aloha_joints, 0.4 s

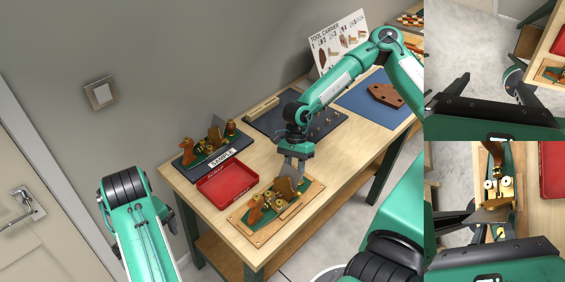R joints 115 25 -112 113 -48 55 -20, 426 18 82, -29 36 -89, 95 5 -30, 35. L joints 161 73 -139 98 110 -109 20, 463 527 260, 0 0 -100, 0 -100 0, 110. Torso joints 508. Base. Camera 90 627 894, 56 -46 -69, -69 -72 -9
[2.817, 1.274, -2.418, 1.713, 1.921, -1.894, 0.353, 1.00, 2.007, 0.440, -1.957, 1.976, -0.838, 0.968, -0.349, 0.31, 0.508, 0.000, 0.000, 0.000]

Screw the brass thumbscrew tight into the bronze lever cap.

[2.815, 1.271, -2.417, 1.710, 1.922, -1.893, 0.352, 1.00, 2.408, 0.253, -2.223, 2.273, -1.539, 0.546, 0.467, 0.31, 0.507, 0.000, 0.000, 0.000]
